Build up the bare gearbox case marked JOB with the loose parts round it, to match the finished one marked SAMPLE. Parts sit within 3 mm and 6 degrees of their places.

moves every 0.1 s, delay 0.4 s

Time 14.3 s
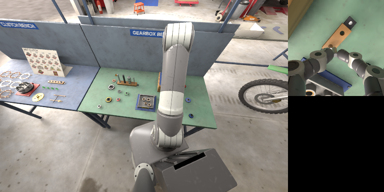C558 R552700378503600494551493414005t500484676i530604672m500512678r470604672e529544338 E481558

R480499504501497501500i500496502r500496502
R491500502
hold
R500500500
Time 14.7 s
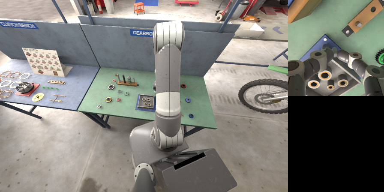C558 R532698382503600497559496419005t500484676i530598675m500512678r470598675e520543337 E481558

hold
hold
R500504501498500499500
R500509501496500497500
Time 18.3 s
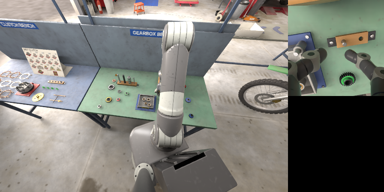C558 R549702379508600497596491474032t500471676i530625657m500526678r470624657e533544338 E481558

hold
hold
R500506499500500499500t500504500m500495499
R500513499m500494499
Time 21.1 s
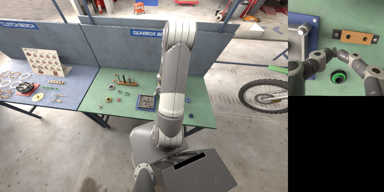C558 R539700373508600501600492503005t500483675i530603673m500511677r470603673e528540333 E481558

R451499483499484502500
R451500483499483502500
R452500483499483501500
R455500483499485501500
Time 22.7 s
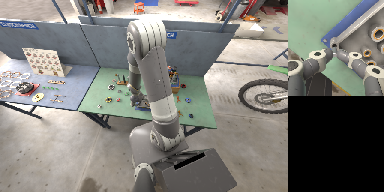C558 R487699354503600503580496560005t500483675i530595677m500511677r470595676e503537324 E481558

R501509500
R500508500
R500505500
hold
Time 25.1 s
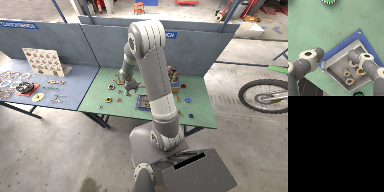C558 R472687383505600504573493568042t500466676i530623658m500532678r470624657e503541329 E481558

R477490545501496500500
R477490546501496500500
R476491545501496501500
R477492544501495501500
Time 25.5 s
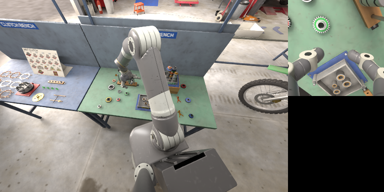C558 R462681403505600505569493572042t500466676i530623658m500532678r470624657e500549337 E481558

R479492541501496500500
R484493532501497500500
R490496521
R495498510
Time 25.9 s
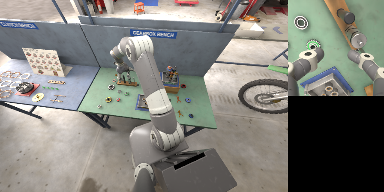C558 R452677423505600506564493577042t500466676i530623659m500532678r470624657e495561346 E481558

R499499503
hold
hold
R500507500500499500500t500504500i500502498m500496500
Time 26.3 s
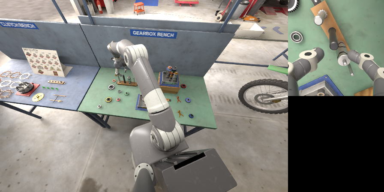C558 R447675433505600506562492578042t500466676i530623659m500532678r470625657e492571350 E481558

R499515500t500505500m500495500
R499519500m500495500
R499519499t500505500m500495500
R500515499t500505500m500495500
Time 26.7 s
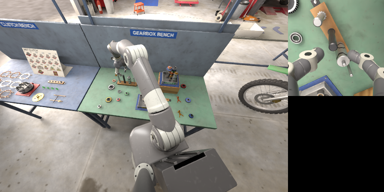C558 R447676433505600506561492579041t500467676i530623659m500531678r470625657e491571350 E481558

R500510500t500505500m500495500
R500506500t500505500m500495500
Rt500505500m500495500
Rt500505500m500495500
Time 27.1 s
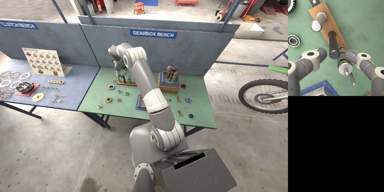C558 R447684433505600506561492579029t500472676i530622660m500525678r470625657e491575352 E481558

Rt500499500m500495500
Rm500495500
Rt500507498i500501499m500490496r500498502
Rt500516495i500498502m500482492r500494505
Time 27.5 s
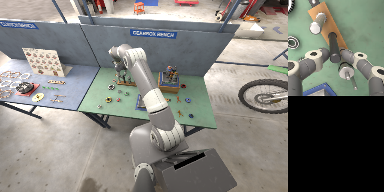C558 R447686433505600506561492579018t500478676i530622660m500519678r470625657e490576352 E481558

Rt500522492i500494505m500475487r500493506
Rt500520492i500492506r500492506
Rt500520492i500492506m500473487r500492506
Ri500494504r500492506
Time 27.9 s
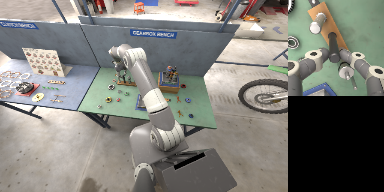C558 R447686433505600506561492579015t500478676i530621661m500516678r470623658e490576352 E481558

Ri500498501r500492505
R501495500r500492505
R501488500i500502498r500492505e505494499
R501478498r500492505
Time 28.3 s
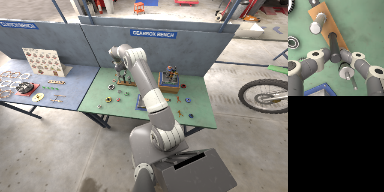C558 R447686433505600506561492579013t500479676i530608670m500516678r470613666e490576352 E481558

R502469496r500492505
R505468489500499500500r500492504
R511478479500498500500
R517489469499497500500
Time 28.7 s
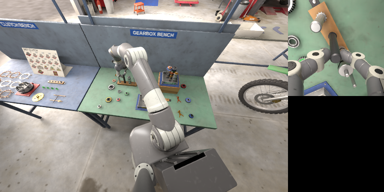C558 R447681433505600506561492579013t500479676i530603674m500516678r470604672e492573351 E481558

R523496460499496500500
R526499454500496500500
R526499451500496500500
R527499451499496500500
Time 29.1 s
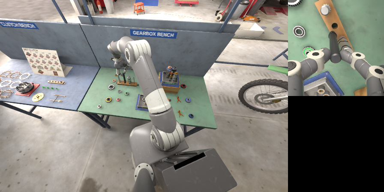C558 R451672424504600507559492581013t500479676i530602674m500516678r470596676e497560345 E481558

R528500453499496499500e519473476
R532500458499496499500
R539500464499496500500
R545500471499496500500
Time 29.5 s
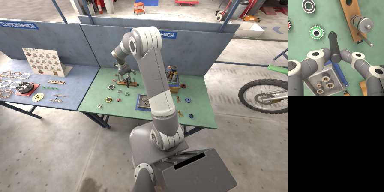C558 R463672403503600508553492584013t500480676i530602674m500516678r470596676e504543333 E481558

R549500477499496500500
R551500480499496500500
R551500480499496499500
R549500481499496499500
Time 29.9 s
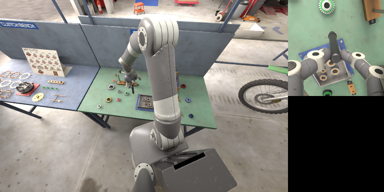C558 R479673387503600508548492587013t500480676i530602674m500516678r470596676e514533323 E481558

R545500482499496500500
R537500486499497500500
R526500490499498499500
R514499494500499499500
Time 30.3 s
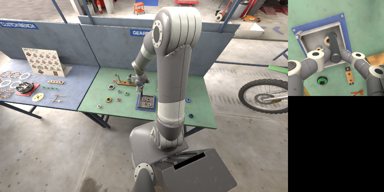C558 R501673378503600508542492590013t500480676i530602674m500516678r470596676e523528315 E481558

hold
hold
R500499500
hold
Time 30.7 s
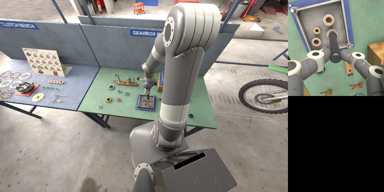C558 R513674373502600507539492592013t500480676i530602674m500516678r470596676e528526311 E481558

R500501500
R500506500
R501509500
R501509499
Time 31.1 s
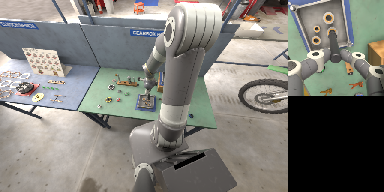C558 R514674373503600507539492592013t500480676i530602674m500516678r470596676e528526311 E481558

R500510499
R500512499
R500512500
R500509500
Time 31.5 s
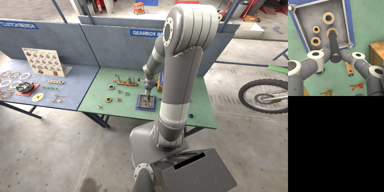C558 R514677373503600507539492592013t500480676i530602674m500516678r470596676e528527314 E481558

R500505500
hold
hold
Rt500510496i500503498m500486494r500499500
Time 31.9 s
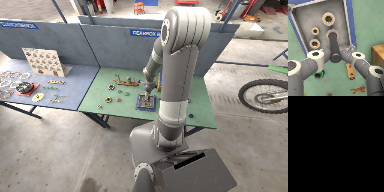C558 R514683373503600507539492592013t500480676i530602674m500516678r470596676e527530318 E481558

Rt500500501i500501500m500499500r500501500
R500500499t500498500m500501500r500501500
R500499500t500497500m500502500
R500495500t500496499m500503499r500499500
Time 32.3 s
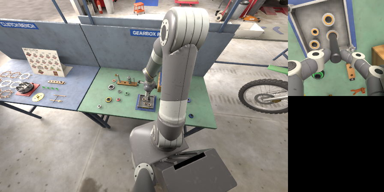C558 R514683373503600507539492592014t500479676i530602674m500516678r470595676e527530318 E481558

R501488500t500495500i500507496m500506500r500507496
R501481500498500500500t500495500i500513491m500506500r500516491
R500476500496500501500t500498500i500515489r500517490
R500479501495500502500i500514489r500516489
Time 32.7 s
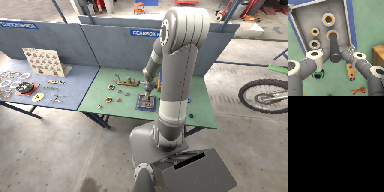C558 R514682373503600507539492592020t500476676i530602674m500519678r470596676e527529317 E481558

R500486501495500502500i500511491r500514490
R500494500r500511492
Ri500504496
R500500500i500502498r500502498
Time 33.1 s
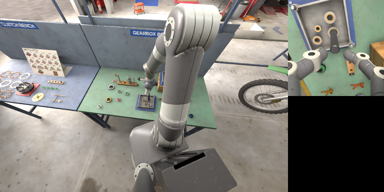C558 R514673373501600503539497592029t500473676i530617664m500525678r470613666e529526312 E481558

Rr500501499
Rr500503497 B501500500
B508500500
R500500500 B518500500
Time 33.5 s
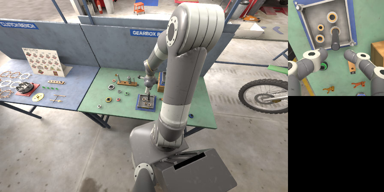C558 R514671373500600500539499592029t500473676i530624658m500525678r470623659e530526312 E481558

B522500500
B515500499
hold
hold
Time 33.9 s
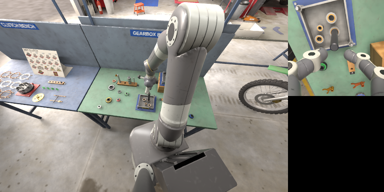C558 R514671374500600501539499592029t500473676i530624657m500525678r470622659e530526312 E481558

hold
hold
hold
hold
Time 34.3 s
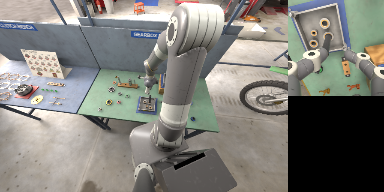C558 R514671374500600500539500592029t500473676i530624657m500525678r470622659e530526312 E481558

hold
hold
R492501503500496500500t500498500m500502500
R483501506499491500500t500490500m500511500
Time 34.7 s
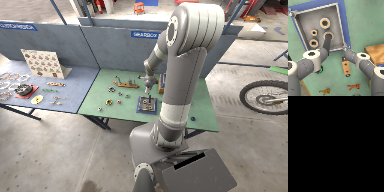C558 R514671373500600500539500592029t500473676i530624657m500525678r470622659e530526312 E481558

R471503511499485500500t500481500m500519500
R460504516499480501500t500476500m500523500
R454504517498477501500t500482500m500517500
R452504517498475500500
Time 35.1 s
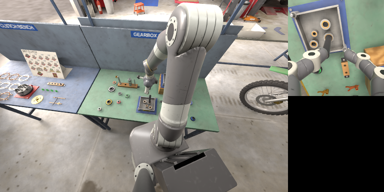C558 R510671375500600500533500594034t500471676i530624657m500527678r470622659e529527314 E481558

R452504517498475500500
R452504518498476500500
R453504518499476500500
R452505518499476500500
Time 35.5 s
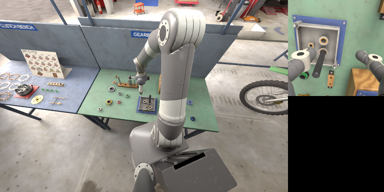C558 R491673382500600497499503600077t500449676i530624657m500549678r470622659e524533324 E481558

R452505517499476500500
R452505517499475500500
R453506518499475499500
R453508517499476499500
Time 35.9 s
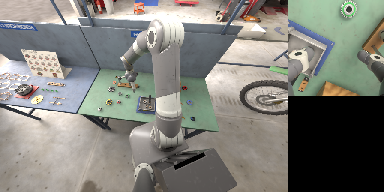C558 R470675390503600494462506592079t500448676i530624657m500550678r470622659e516542335 E481558

R454514516500477499500
R456520516500478499500
R457524516500479499500
R458525516500479499500
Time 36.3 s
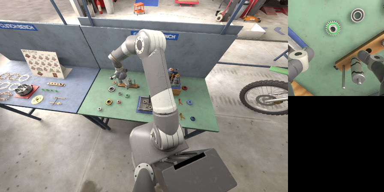C558 R449678397506600493430510571080t500448676i530624657m500550678r470622659e504555345 E481558

R458525515500479499500
R459524514500479499500
R464522513501481500500
R469519512501484500500
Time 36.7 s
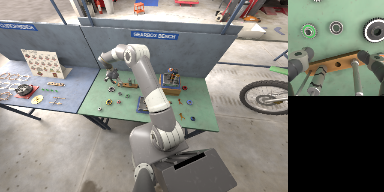C558 R430688405511599494411512544080t500448676i530624657m500550678r470622659e489574350 E481558

R474516511501487500500
R479513509501489500500
R485509506501492500500
R493504503
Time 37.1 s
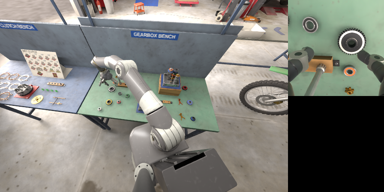C558 R414697410514599497402514516080t500448676i530624657m500550678r470622659e474597350 E481558

hold
hold
hold
R500506499500499500500t500505500m500495500r500502498
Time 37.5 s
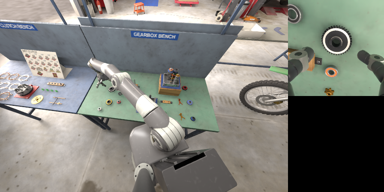C558 R407701413514599499401514505080t500448676i530624657m500550678r470622659e466612346 E481558

R500513499
R500519499501498500500t500505500m500495500
R500520499t500505500m500495500r500503497
R500519498500499500500t500505500m500495500
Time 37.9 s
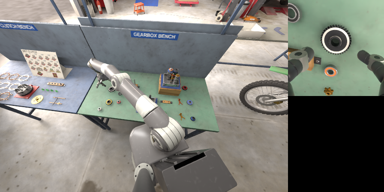C558 R407702413514599499401514504079t500448676i530624657m500550678r470622659e466612346 E481558

R500517499500499500500t500505500m500495500
R500513499t500505500m500495500
R500507499t500505500m500495500
R501505499t500505500m500495500
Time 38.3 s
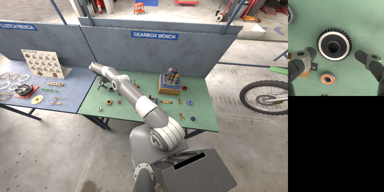C558 R407711412514599500401514502066t500454676i530624657m500543678r470621660e466617346 E481558

Rt500505500
Rt500505500m500496501
R502504499t500501500m500496501
Rm500496501
